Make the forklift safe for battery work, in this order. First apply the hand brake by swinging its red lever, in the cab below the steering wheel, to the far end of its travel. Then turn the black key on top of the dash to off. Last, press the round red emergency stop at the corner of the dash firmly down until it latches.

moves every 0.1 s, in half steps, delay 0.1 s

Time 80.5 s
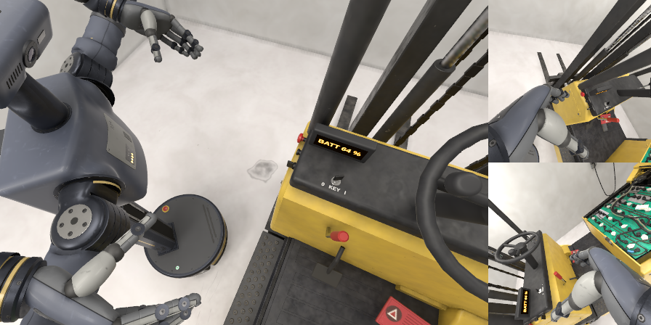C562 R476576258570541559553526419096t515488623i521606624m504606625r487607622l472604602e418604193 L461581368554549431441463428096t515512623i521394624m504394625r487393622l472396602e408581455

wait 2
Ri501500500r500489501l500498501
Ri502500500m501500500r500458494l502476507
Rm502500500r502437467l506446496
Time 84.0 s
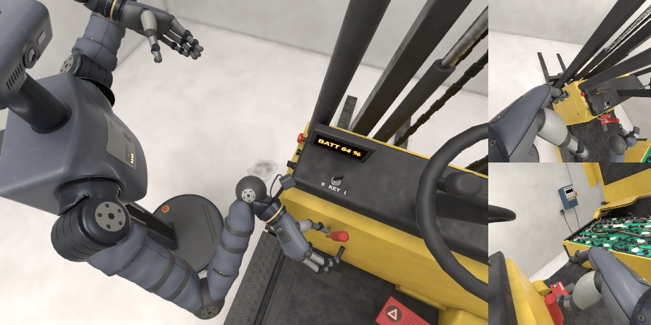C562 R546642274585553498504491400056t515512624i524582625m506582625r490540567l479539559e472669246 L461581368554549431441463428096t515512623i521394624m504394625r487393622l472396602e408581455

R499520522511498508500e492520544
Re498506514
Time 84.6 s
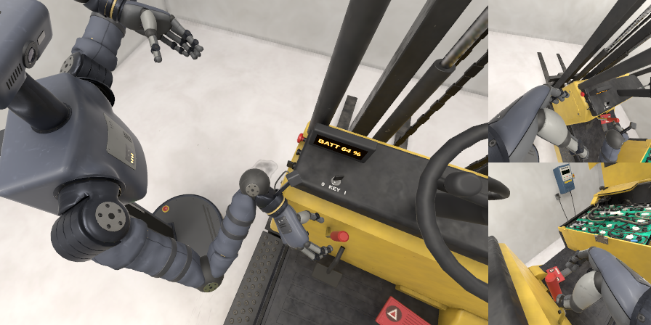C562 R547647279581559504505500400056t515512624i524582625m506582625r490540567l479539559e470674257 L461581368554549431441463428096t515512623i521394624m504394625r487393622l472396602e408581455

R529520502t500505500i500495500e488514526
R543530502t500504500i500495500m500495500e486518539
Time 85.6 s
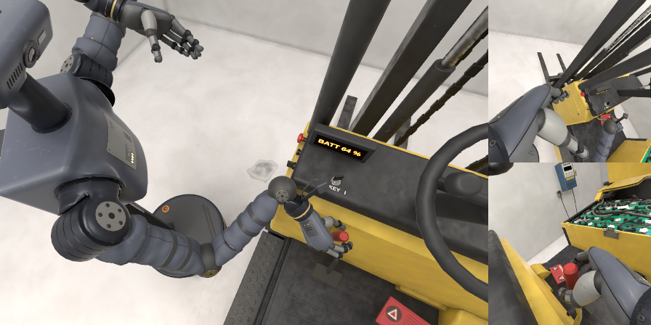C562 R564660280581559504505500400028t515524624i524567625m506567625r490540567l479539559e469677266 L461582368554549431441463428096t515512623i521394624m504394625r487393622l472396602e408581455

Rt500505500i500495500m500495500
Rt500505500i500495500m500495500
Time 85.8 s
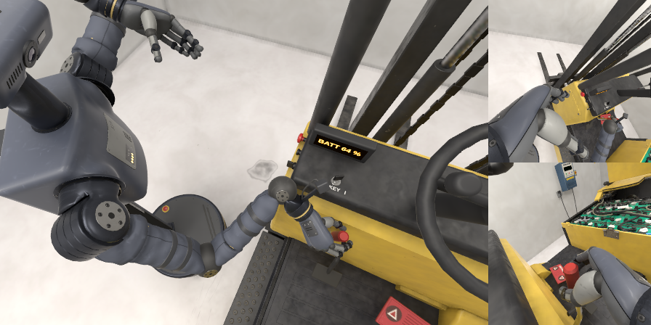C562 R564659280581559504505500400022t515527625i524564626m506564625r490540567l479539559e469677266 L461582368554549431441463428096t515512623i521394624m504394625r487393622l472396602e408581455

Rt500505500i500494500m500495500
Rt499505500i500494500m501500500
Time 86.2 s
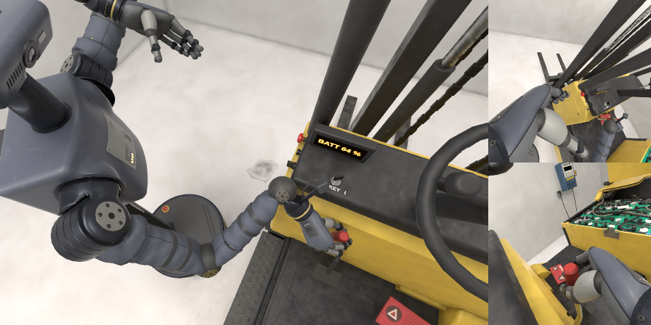C562 R564659280581559504505500400013t516531625i524557626m506560626r490540567l479539559e469677266 L461582368554549431441463428096t515512623i521394624m504394625r487393622l472396602e408581455

Rt503528489i497486494m499485494r500500497l500500497
R495504493504500497500t505540480i495481490m498480490l501500497
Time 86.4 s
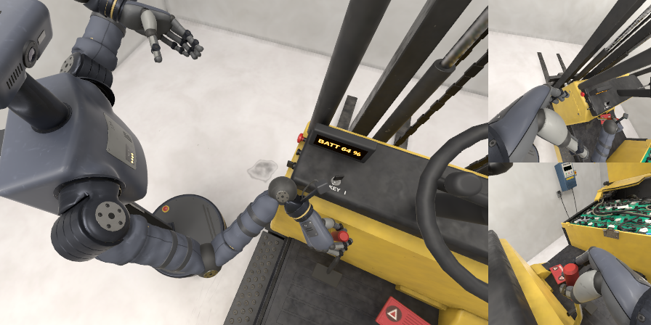C562 R564659280581559504505500400012t516531625i524557626m507560625r490540566l479539559e469677266 L461582368554549431441463428096t515512623i521394624m504394625r487393622l472396602e408581455

R489508479508500497500t504539479r500500497
R478518463514502496500t502537480m497482490r500500497l501501498
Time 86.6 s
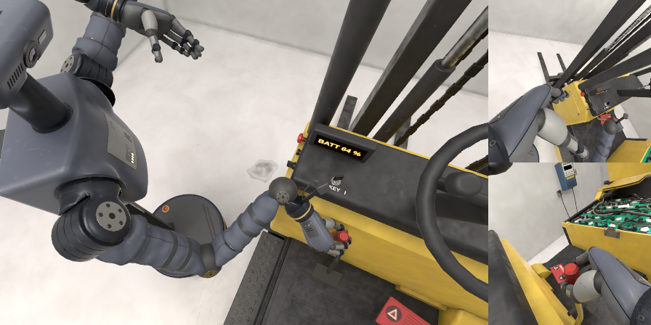C562 R565660280581558505506501400004t518535623i520552623m507556625r490540564l479539557e468677265 L462582368554549431441463428096t515512623i521394624m504394625r487393622l472396602e408581455

R463530445521502493500t502535481i502488494m498486492r500500497l500500498
R457542430525502492500r500500497l500500498
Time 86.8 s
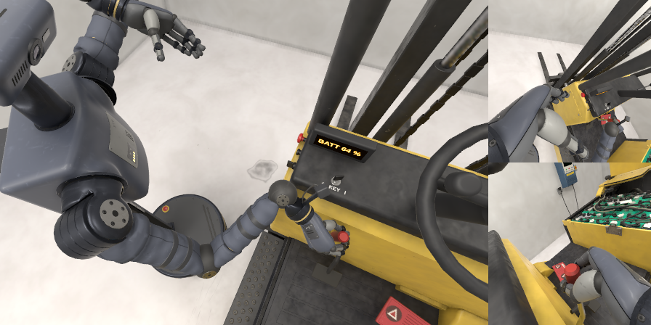C562 R565660279583556508506505400000t519537623i518549622m507553623r490540562l479540556e466678264 L462582370554548431442462428096t515512623i521394624m504394625r487393622l472396602e408581455

R459548427525502492500r500500497l500500498e426524455
R462552435525502492500e425522457
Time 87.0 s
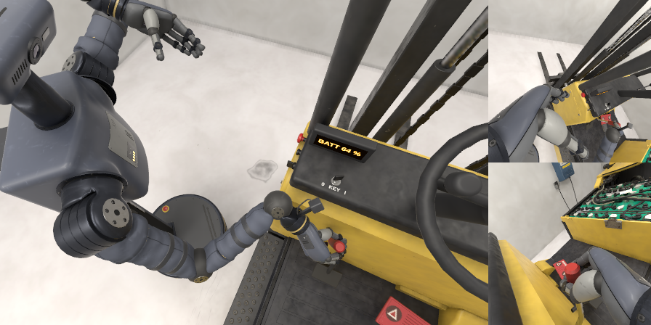C562 R562663273585551513507514401000t520538622i518550622m504555625r490540561l479540555e460681260 L462582370554548431441462428096t515512623i521394624m504394625r487393622l472396602e408581455

R465556443525502492500m502484490r500501497l500501498e426520465
R468560446523502492500e427518473
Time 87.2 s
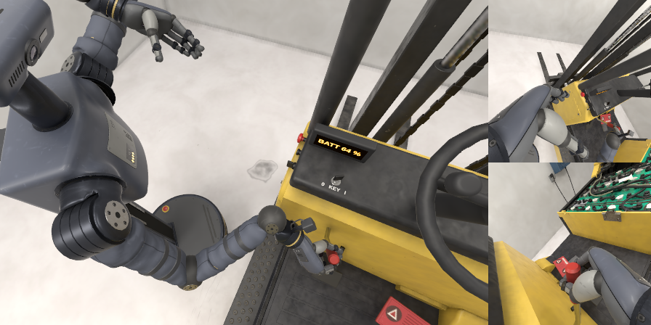C562 R560668268587546517508522403000t522538622i518550622m503554625r491540559l479540553e453683256 L462582369554548431441463428096t515512623i521394624m504394625r487393622l472396602e408581455

R470562452521502495500e432514478
R474554459516502498500i501486494r499501499l500501499e445508484
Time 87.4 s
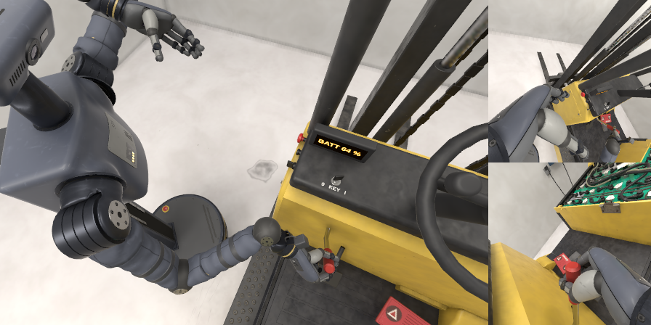C562 R558672264589541521509530405000t524538622i518551622m506554624r491541557l479541552e447685254 L461582369554548431441462428096t515512623i521394624m504394625r487393622l472396602e408581455

R479544469510502500500
R482532476
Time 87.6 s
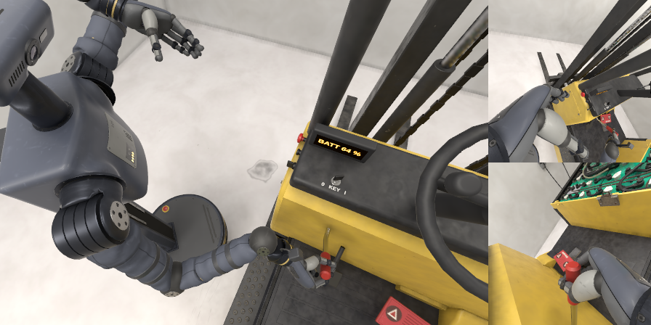C562 R557676261590537524510536407000t526538622i520551622m506553624r490541557l478541552e442685252 L461582369554548431441463428096t515512623i521394624m504394625r487393622l472396602e408581455

R485528478503504504500r500502499
hold
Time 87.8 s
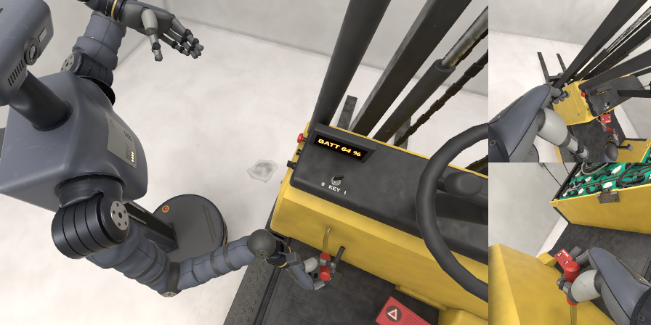C562 R556676261590535525510538408000t528537622i523549623m506553624r490541557l478542551e441685252 L461582370554548431441462428096t515512623i521394624m504394625r487393622l472396602e408581455

hold
R488516486499502506500t497522492i498493497m499491495 L513508490506506497500t500496501i500505501m500505500r500505500l500503502
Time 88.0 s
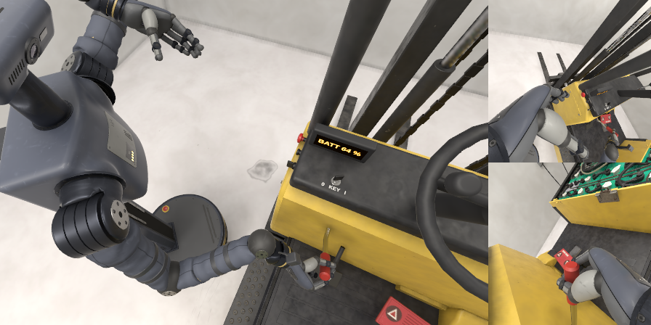C562 R556676261590535525510538408000t528537622i523549622m506553624r490543556l478542551e441686253 L461582370554548431441462428096t515512623i521394624m504394625r487393622l472396602e408581455

R491504491497502507500t499504499i500499500m500499499r500499500 L527520492511514492500
R493496497t500499500i500501500m500501500 L544536495516522487500t500496501i500507501m500505500r500505500l500503502
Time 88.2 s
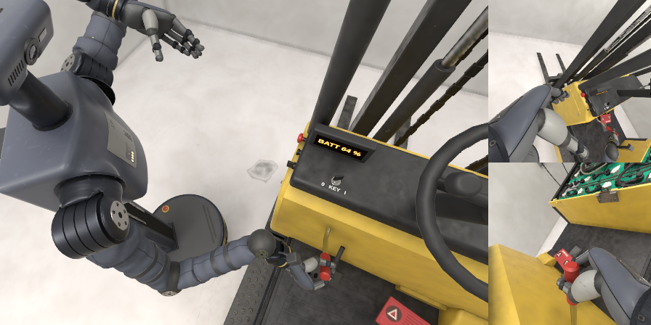C562 R556676261590536524509538408000t528536622i523550623m506553624r490543556l478542551e441686253 L462583370553549431440464429096t515511623i521396625m504395625r487395622l472396603e408582455

R494488499498500502500t499499500i500502500m500502500 L557550502520528483500t500494500i500505500m500505500r500505500l500504502
R494486501498500500500t499499499i500503499m500503499 L561558505523532478500t500494500i500505500m500505500r500505500
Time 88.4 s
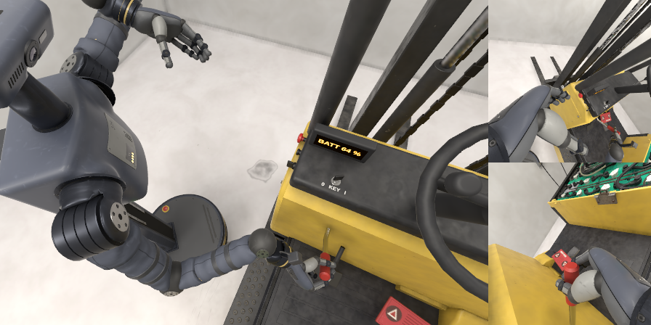C562 R556676260590538523508538408005t528533623i523551623m507554625r490542556l478542551e442686253 L467587369549551429432471432093t515508624i521401625m504399625r488398622l472399604e409587456

R492486499t498495500i501508500m500509500r500500502l500499501 L562562509524530474500t500495500i500504500m500505500r500505500l500503501
R478478491t492485501i502518501m500518500l500500503e489496483 L560562509524528472500t500495500i500504500m500505500r500505500
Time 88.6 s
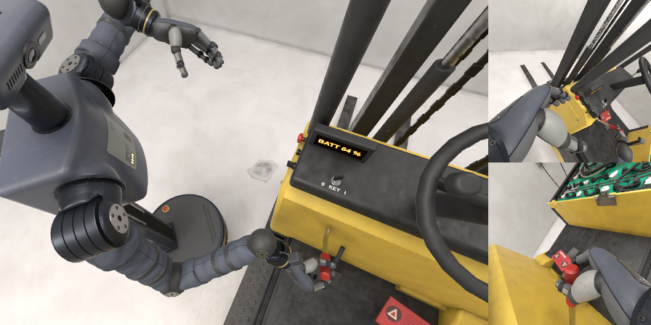C562 R555675260589539523508537407007t528533622i523554623m507557625r490542556l478542551e442685253 L474593369544553428423482439085t515503624i521404626m504402625r488402622l472401605e409595458

R465464481t491489502i501520502m499518500r500499505l500499503e486496474 L559564505522528472500t500494500i500504500m500505500r500505500
R458440490494498503500t492495501i499515501m500508500l501497504e501494480 L557566502524528470500t500495500i500504500m500505500r500505500l501507503
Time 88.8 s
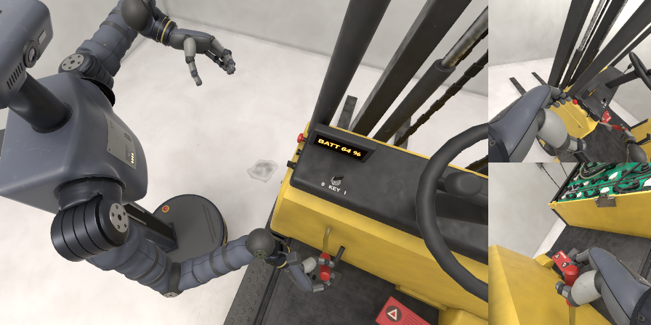C562 R554673259589538523508537407022t525527623i524562624m507565625r490542558l478541553e441685252 L481600370542556428415496447079t515501624i521407626m504405625r488405622l472403606e408602459

R463420512490496503500t495500501i499504501m500500501r500497504l501498504e527490490 L557566500523526468500t500495500i500504500m500505500r500505500l501515503
R480412543486494504500i499498500r500498503l501499503e559484505 L559568501521524466500t500495500i500504500m500505500r500505500l500513503
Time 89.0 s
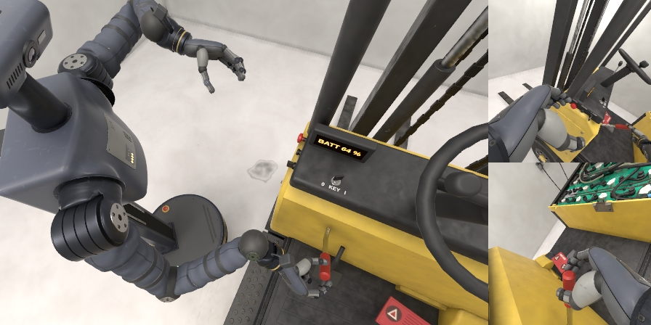C562 R549667258589540523508536407040t519521624i524575625m506577625r490541561l478540555e441685249 L487607370540558429410510457072t515497624i521410626m504409625r488408622l472405607e407608460

R496418567485492506500t498500500r500500502e584480522 L559570501521522466500t500495500i500504500m500505500r500505500
R503420574483492507500i500498500r500500502l500500502e594474532 L557572500521520466500t500495500i500504500m500505500r500505500l500505500
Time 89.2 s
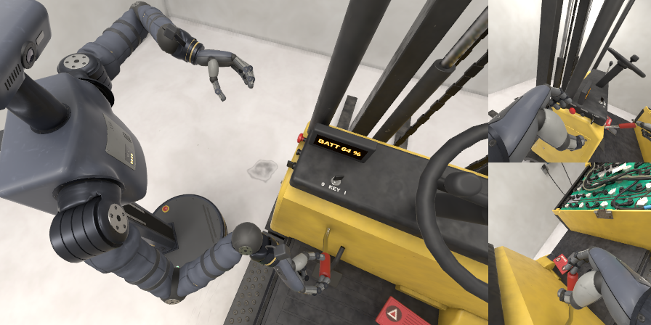C562 R546657262588542523510531406038t516521624i524574625m506574626r490539563l479539557e447683250 L493614370541559430409524467067t515494624i521412626m504412625r488412621l473416609e406614460

R505424576483492507500r500500502e597466540 L554572496521516466500t500495500i500505500m500505500r500505500
R506428578483492507500r500500502e588466563 L551572490521514464500t500495500i500505500m500505500r500505500l500504500e515578478
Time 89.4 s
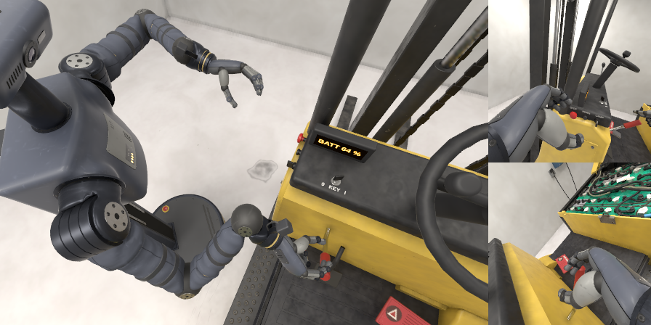C562 R546649271586546523512525404036t516521624i523573625m506573626r490540564l479539558e457680253 L500622370543559432410538477061t515491624i521415625m504415625r488415621l472419609e407620459

R506434582483492509500r500501501e571472596 L551570488521514464500t500496500i500505500m500505500r500505500l500505500e515600467
R508448592483490509500e552476616 L549572491519510465500t500496500i500505500m500505500r500505500l500505500e509612454
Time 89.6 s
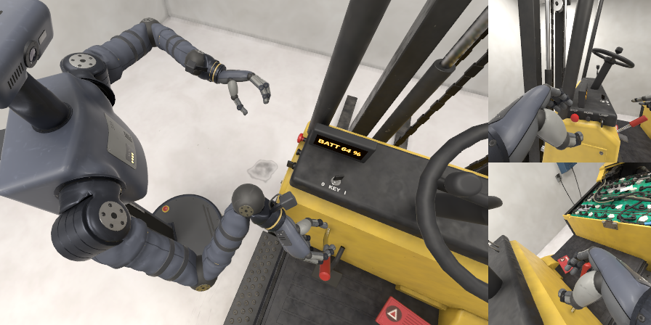C562 R547641279584549522514519403036t515521624i524572625m506573626r490539565l479539559e467677260 L506630369547559434415551486054t515488624i521418626m504418625r488418622l472422609e409628457

R507462602481490507500e541474597 L549574493517506465500t500496500i500505500m500505500r500505500l500505500e505618443
R508476604481490507500 L549572489517504467500t500496500i500505500m500505500r500505500l500505500e504614433
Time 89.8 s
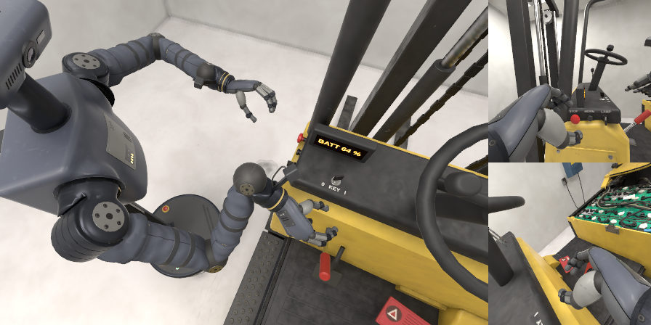C562 R548635289581554522517514402036t515521624i524572625m506573626r490540566l479539559e474674272 L511638368551557436423563494049t515486624i521421626m504421625r488421622l472425609e410640452

R507486598483490507500e522474567 L546568483518502469500t500496500i500505500m500505500r500505500l500505500e506594432
R505494574487492506500e509482559 L536552484512502474500t500496500i500505500m500505500r500505500l500505500e504564447
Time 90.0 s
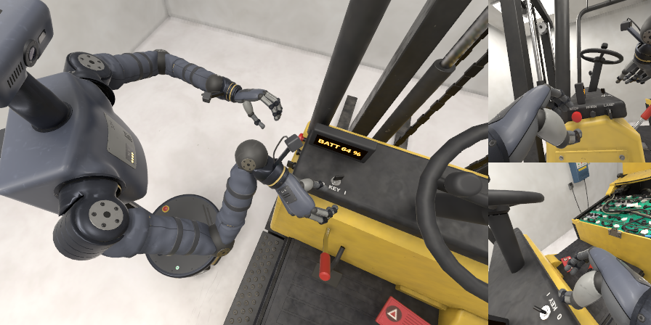C562 R548632301579558520520506402036t515521624i524572625m506573626r490540566l479539559e478670280 L517646367557554438431573500043t515483624i521424626m504425625r488424622l472428609e411652445

R504496550490496503500e504488540 L523534490507500483500t500496500i500505500m500505500r500505500l500505500
R502498526496498501500 L510516497505500491500t500496500i500506500m500505500r500505500l500505500
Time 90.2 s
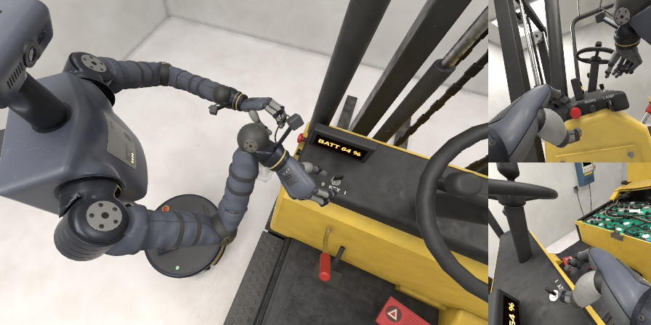C562 R549632309577561519523501403036t515521624i524572625m506573626r490540566l479539559e479668287 L522652365562551441439579505038t515481624i521428626m504428625r488428622l472432609e412659439

R499500508 L502504498t500496500i500506500m500505500r500505500l500505500
L500500498t500495500i500506500m500505500r500505500l500506500
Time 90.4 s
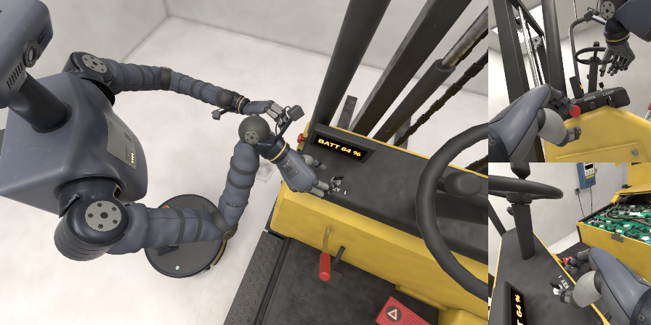C562 R549631313577562518523500403036t515521624i524572625m506573626r490540566l479539559e479667290 L523654365564550442442581506032t515478624i521431626m504431625r488431622l472435609e412662437

Lt500495500i500506500m500505500r500505500l500506500
Lt500495500i500506500m500505500r500505500l500506500
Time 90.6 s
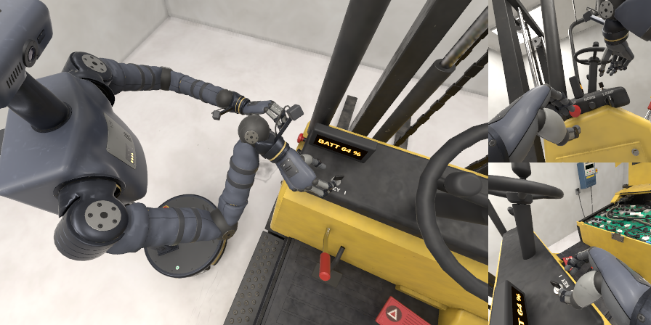C562 R549631313577562518524500403036t515521624i524572625m506573626r490540566l479539559e479667290 L523654365564550442442581507026t515476624i521435626m504434625r488434622l472438609e412661437

Lt500495500i500506500m500505500r500505500l501506500
Lt500495500i500506500m500505500r500505500l501505500
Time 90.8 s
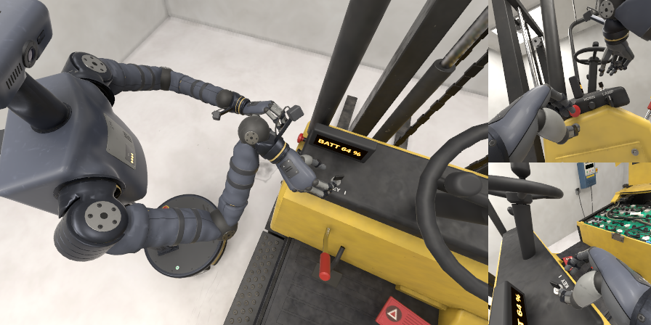C562 R549631313577562519524500403036t515521624i524572625m506573626r490540566l479539559e479667290 L523654365564550442442581507019t515473624i521439626m504438625r488437622l472442609e412661437

Lt499495500i500506500m500505500r500505500
Lt499495500i500506500m500505500r500505500
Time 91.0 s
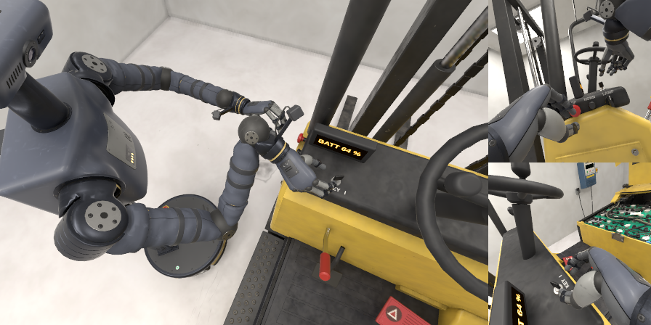C562 R549631313577562519524500403036t515521624i524572625m506573626r490540566l479539559e479667290 L523654365564550442442581506013t516470624i521443626m504441625r488441622l473446609e412661437

Lt500495500i500505500m500505500r500505500
Lt500494500m500505500r500505500
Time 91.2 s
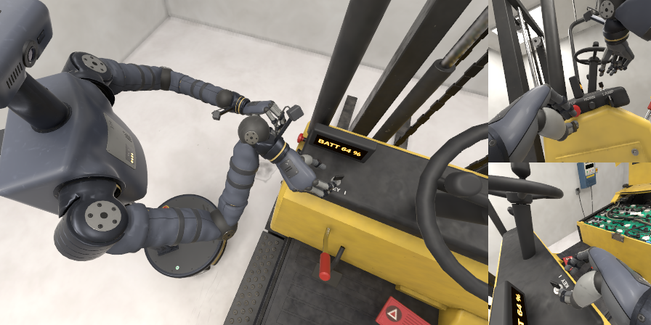C562 R549631313577562519524500403036t515521624i524572625m506573626r490540566l479539559e479667290 L523654365564550442442581506006t515467625i521446626m504444626r488444622l473447609e412661437

R504504501t500504500i500496500m500494499 Lt500494500m500504500
R517514506 Lt500494500
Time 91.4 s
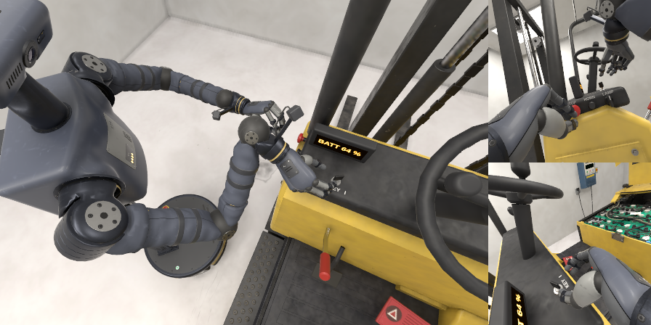C562 R549631313577562519524500403036t515521624i524572625m506573626r490540566l479539559e479667290 L523654365564550442442581506000t515463625i521449626m504447626r488447622l473447609e412661437

R529524508t500504500i500496500m500495500 Lt500497499i500502499m500501499
R538532510t500504500i500496500m500496500 Lt501489496i500507497m500503498
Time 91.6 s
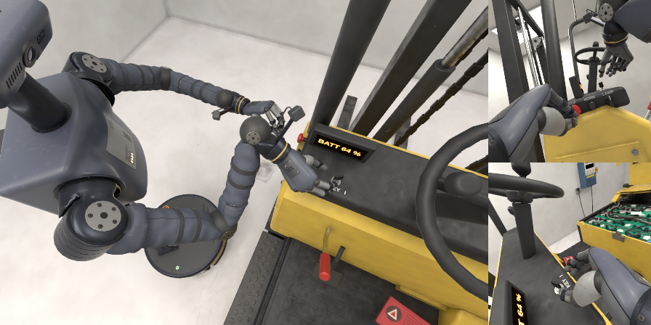C562 R551633313577562518524500403030t515524624i524569625m506568625r490540566l479539559e479668290 L523654365564550442442581506000t515460625i521449626m504449626r488449622l473447609e412661437

R538532510i500496500m500496500 Lt503478491i499513495m500506497
R529526508t500504500i500496500m500495500 Lt502484493i499509496m500504498
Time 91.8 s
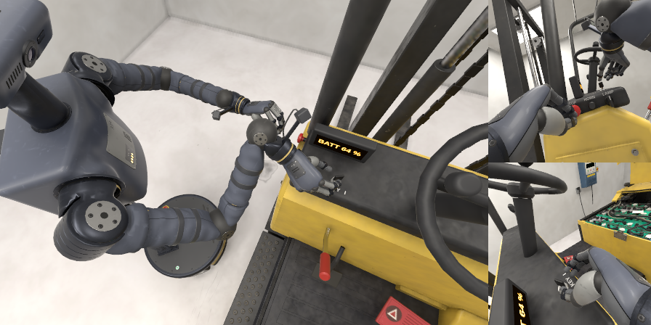C562 R555636314577562519524500403025t515526624i524567625m506566625r490540566l479539559e478668290 L523654365564550442442581506000t515459624i521449626m504450625r488449622l473447609e412661437

R519516503t499504500i500496500m500495500 Lt501495498i499505498m500501500
R508506501t499504500i500496500m500495500 Lt501500499i499502499m500500501
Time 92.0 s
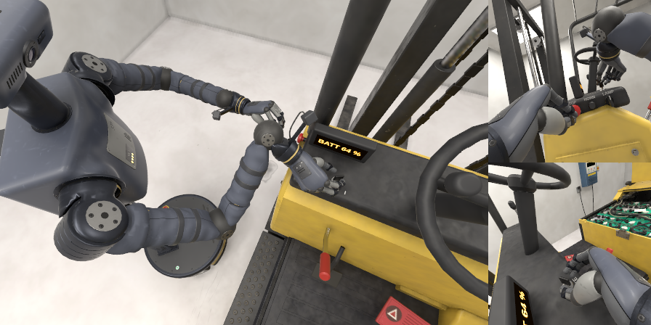C562 R559639315577562518524500403021t516528624i524565625m506563625r490540566l479539559e478668290 L523654365564550442442581506000t515456623i522449626m504451624r488449622l473447609e412661437

Rt500504500i500496500m500495500
Rt500504500i500496500m500495500 Lm500500499
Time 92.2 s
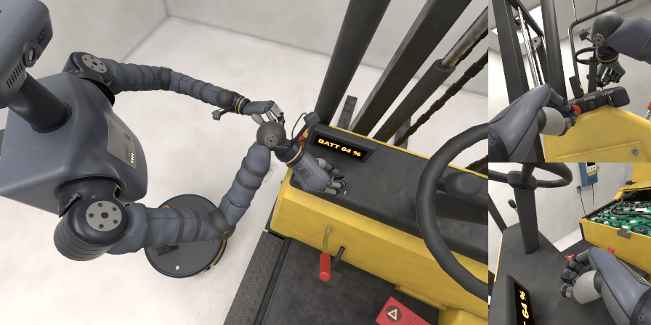C562 R560640315577562518524500403015t515531624i524562625m506559625r490540566l479539559e478668290 L523654365564550442442581506000t514458624i521449626m504451625r488449622l473447609e412661437

Rt500504500i500496500m500495500 Lm500500499
Rt500504500i500495500m500499500
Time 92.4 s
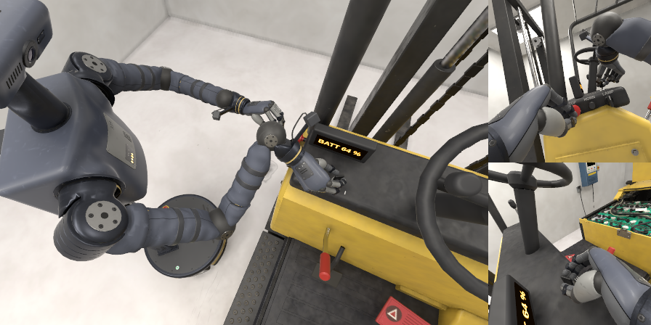C562 R560640315577562519524500403010t515533624i524559625m506557625r490540566l479539559e478668290 L523654365564550442442581506000t515459623i521449626m504451625r488449622l473447609e412661437

Rt500504500i500495500m500500499
Rt500504500i500500499
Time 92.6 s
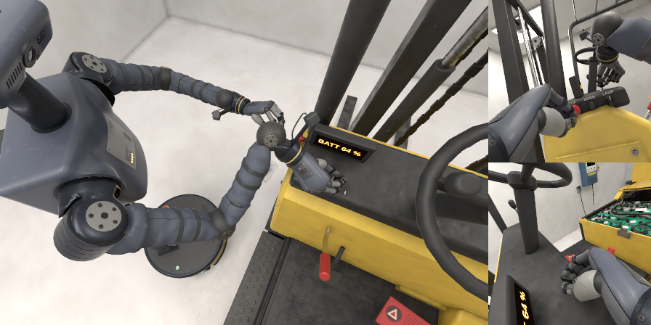C562 R560640315577562518524500403006t515536624i524557626m506556626r490540566l479539559e478668290 L523654365564550442442581507000t515459623i521449626m504450624r488449622l473447609e412661437

R500500502500496500500t500502499i499498499m500498499
R500500500500488500500t502517493i498490496m499491496r500500498l500501499
